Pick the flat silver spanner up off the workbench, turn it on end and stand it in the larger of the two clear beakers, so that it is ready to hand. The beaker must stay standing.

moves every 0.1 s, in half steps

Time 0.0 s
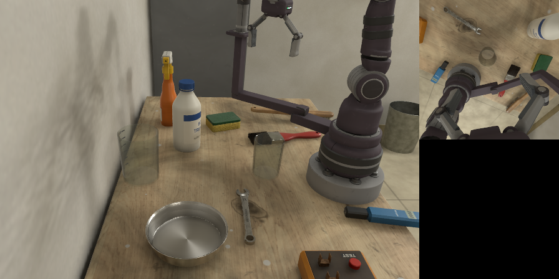C528 R535544432500600500427500568092e580510426

R500500500500500500492
R498506491500498500500
R496514476500494500485
R491530452500486500500
R485548428500478500483
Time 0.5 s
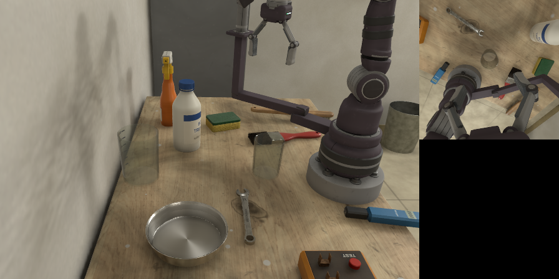C528 R534547428500600500424500565075e581510425

R482562409500472500500
R480572400500468500489
R478576400500466500500
R478582400500466500488
R479586404502466500500
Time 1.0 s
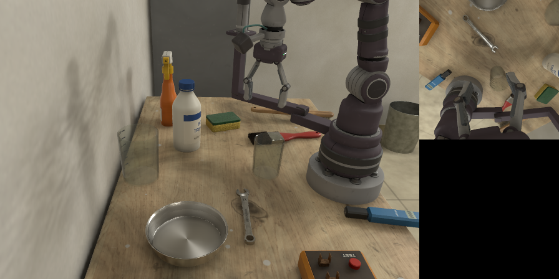C528 R529562408500600501411500546055e576511423

R480590406506466500488
R483594413511464499500
R484600418515464500487
R484606426519462499500
R486610433521462497500
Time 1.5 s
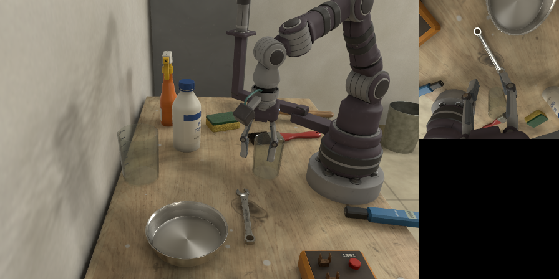C528 R526583390501599510403498522038e563517412

R487614443522462495500
R489618452522462495500
R492614465517470496500
R494606476513480497500
R497584487
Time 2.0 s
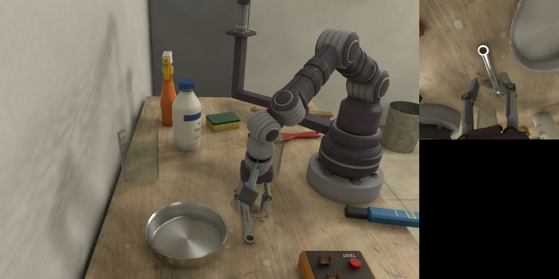C528 R524606382501597524400500501038e555533397

R498560493
R499534498
hold
hold
hold
R500502500
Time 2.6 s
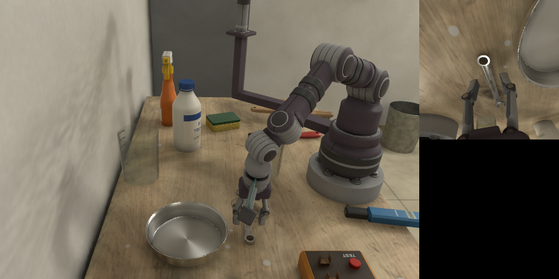C528 R524612381501597524400500500038e553538395

R500510500
R500520498500500500493
R502526499
R502524499500500500491
R500518498
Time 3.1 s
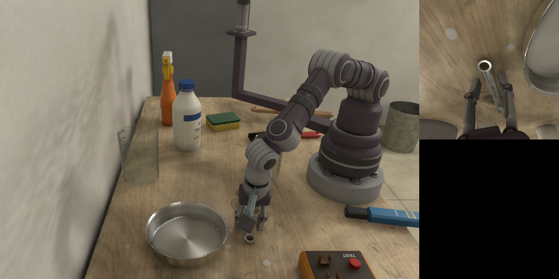C528 R524616381501597524400501500029e553541394

hold
hold
R500504500
R500504500500500500490
R500504500500500500490
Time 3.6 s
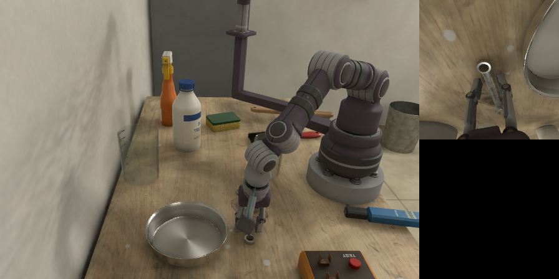C528 R524616381500597524400500500024e553541394

R502504500500500500473
R502504500
hold
hold
hold
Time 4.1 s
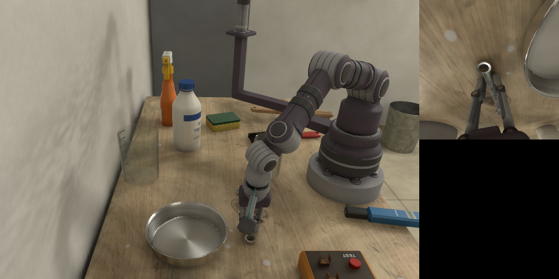C528 R524616381500597524400500500012e553541394

hold
hold
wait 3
R500490502
R498470501500502502500
R495438505496508507500
